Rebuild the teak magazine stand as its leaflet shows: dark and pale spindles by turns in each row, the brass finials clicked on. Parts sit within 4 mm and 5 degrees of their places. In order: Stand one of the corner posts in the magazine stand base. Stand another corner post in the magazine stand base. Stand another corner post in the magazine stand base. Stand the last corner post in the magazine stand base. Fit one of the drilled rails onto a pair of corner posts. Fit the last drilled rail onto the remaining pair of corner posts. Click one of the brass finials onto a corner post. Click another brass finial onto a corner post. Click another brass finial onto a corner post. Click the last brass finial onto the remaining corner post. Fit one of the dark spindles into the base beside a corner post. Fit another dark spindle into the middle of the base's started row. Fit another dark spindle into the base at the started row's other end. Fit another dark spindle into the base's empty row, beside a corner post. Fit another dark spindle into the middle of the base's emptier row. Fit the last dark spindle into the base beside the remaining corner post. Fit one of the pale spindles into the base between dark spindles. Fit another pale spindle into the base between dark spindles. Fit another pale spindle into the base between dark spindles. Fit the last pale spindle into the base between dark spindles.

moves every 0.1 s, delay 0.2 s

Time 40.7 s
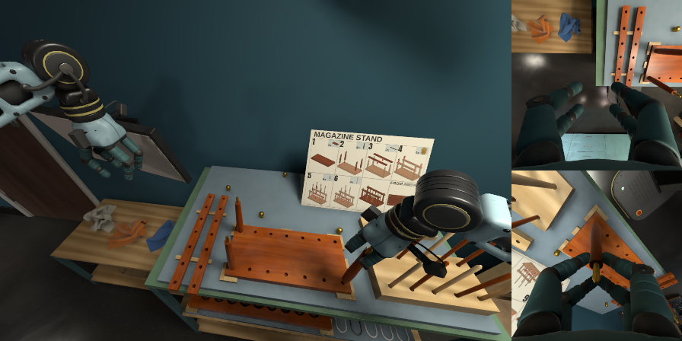C541 R559605304486598515421498438010t519486630i519513630m481506628r481496627e625564248 L420571335500600500599500489038t519527631i519473631m481473631r481527631e383540272 E507541

R500506499
R500507499
R500507499
R500507499
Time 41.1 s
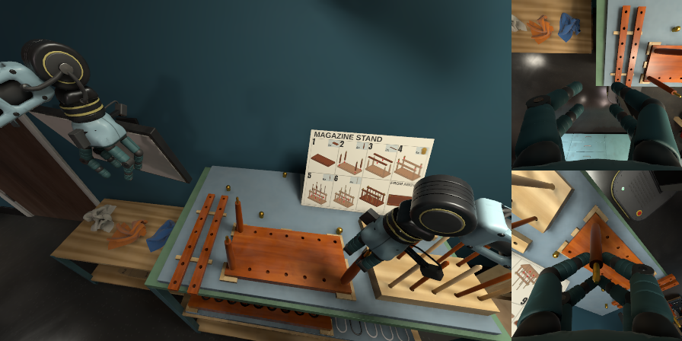C541 R559607304486598515421498438010t519486630i519513630m481506628r481496627e625564247 L420571335500600500599500489038t519527631i519473631m481473631r481527631e383540272 E507541

R500506498
R500505498501500499500
R500504498t500511496i500482492m500488494r500512494
Rt500501500i500501500m500501500r500501500
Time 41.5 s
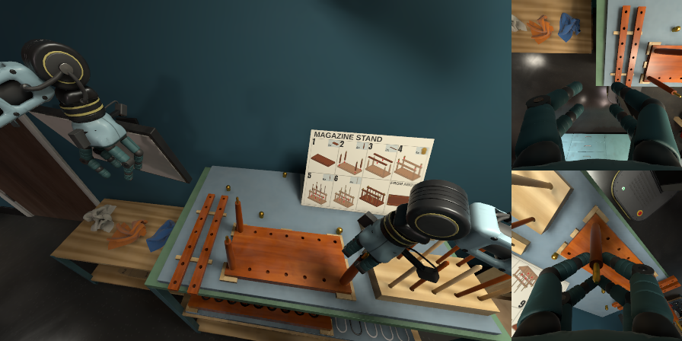C541 R559610304486598515421498438010t519486630i519513630m481506628r481496627e625565247 L420571335500600500599500488038t519527631i519473631m481473631r481527631e383540272 E507541

R500500499500500500500t500498500i500502500m500502500r500498500
Rt500496500i500504500m500504500r500496500
Rt500493500i500506500m500507501r500490501
Rt500493500i500506500m500509502r500488502
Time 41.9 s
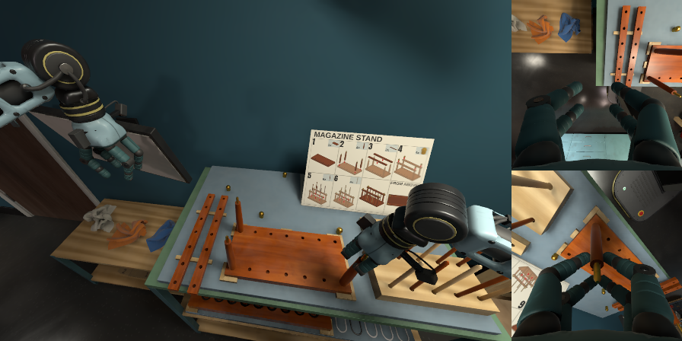C541 R559610304486598516421499438015t519484631i519516631m481509628r481494628e625565247 L420571335500600500599500489038t519527631i519473631m481473631r481527631e383540272 E507541

R500500499t500497501m500509503r500488503
Ri500502500m500507502
Rt500501500m500505501r500495501
Rr500497501
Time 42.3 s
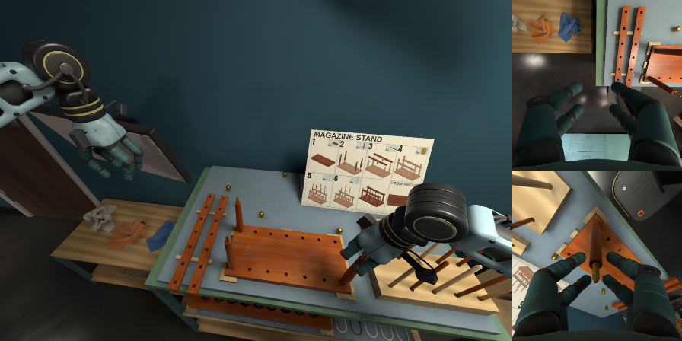C541 R559610304486598516421499438027t519478631i519521631m481517630r481483630e625565247 L420571335500600500599500488038t519527631i519473631m481473631r481527631e383540272 E507541

hold
hold
Rr500499500
hold
hold
R501500499
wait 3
R500491499
R500480499
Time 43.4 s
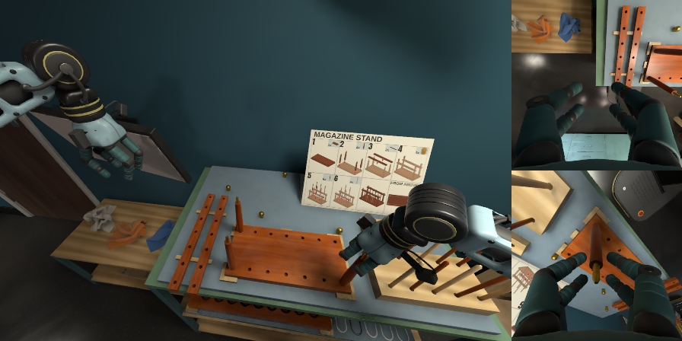C541 R559610304486598516421499438026t519479631i519521631m481521631r481479631e625565247 L420571335500600500599500489038t519527631i519473631m481473631r481527631e383540272 E507541

R501462500e500488507
R503449501
R513446506500502500500
R525452511500505500500
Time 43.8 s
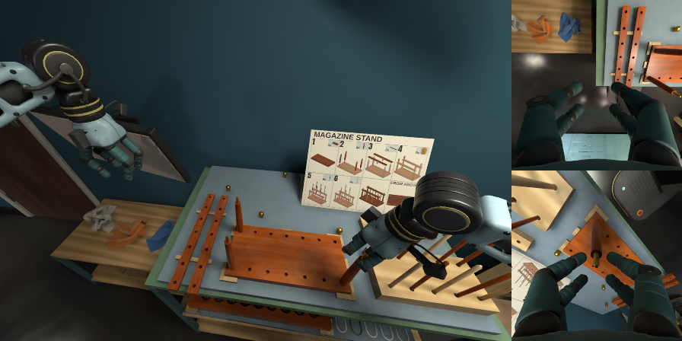C541 R560600304486598516421499438026t519479631i519521631m481521631r481479631e625562248 L420571335500600500599500489038t519527631i519473631m481473631r481527631e383540272 E507541

R541468518500511501500
R552482523501516501500
R557493525502520501500
R556498525502522500500
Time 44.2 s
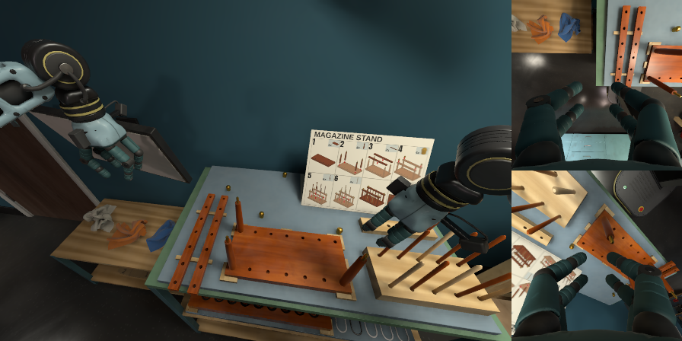C541 R571587310487598517415498447026t519479631i519521631m481521631r481479631e626558246 L420571335500600500599500488038t519527631i519473631m481473631r481527631e383540272 E507541

R552499524502524500500
R549500522502524499500
R547500521503524499500
R546500520503524499500
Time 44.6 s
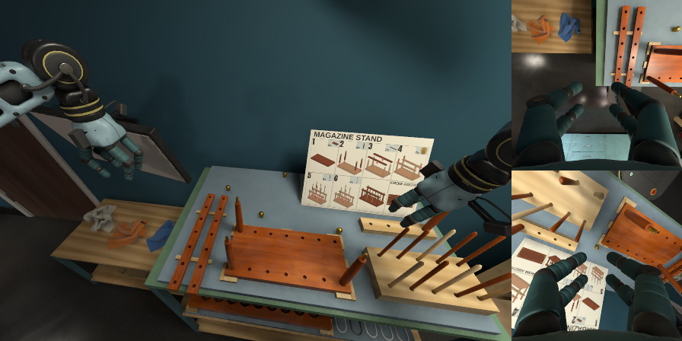C541 R589586319491597522404498471026t519479631i519521631m481521631r481479631e627557243 L420571335500600500599500489038t519527631i519473631m481473631r481527631e383540272 E507541

R546499519503524499500
R545499518502524499500
R545500519502524499500
R544500519502524498500
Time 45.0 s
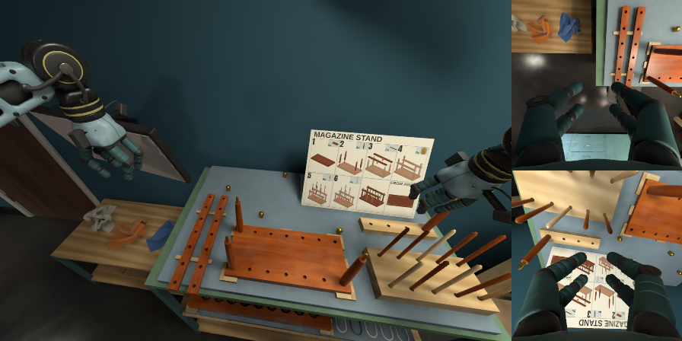C541 R605586327498597526400498499026t519479631i519521631m481521631r481479631e627557243 L420571335500600500599500488038t519527631i519473631m481473631r481527631e383540272 E507541

R545500519502524498500
R546499519503524498500
R549500520503524498500e495500518
R552500522503524498500e493499523
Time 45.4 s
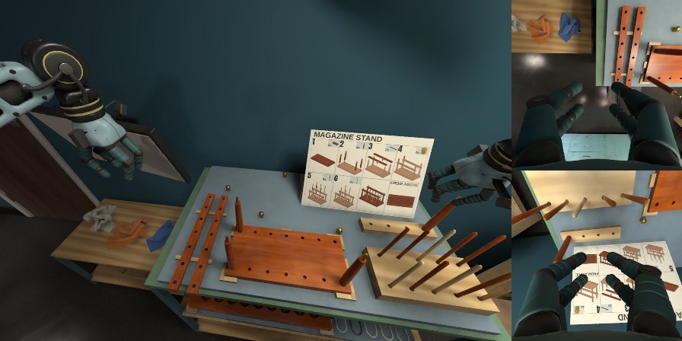C541 R621586334506596526404499527026t519479631i519521631m481521631r481479631e626558247 L420571335500600500599500488038t519527631i519473631m481473631r481527631e383540272 E507541

R555502523502524497500e490499528
R556506524502522497500e488498530
R549520521501516497500
R539534517501510498500
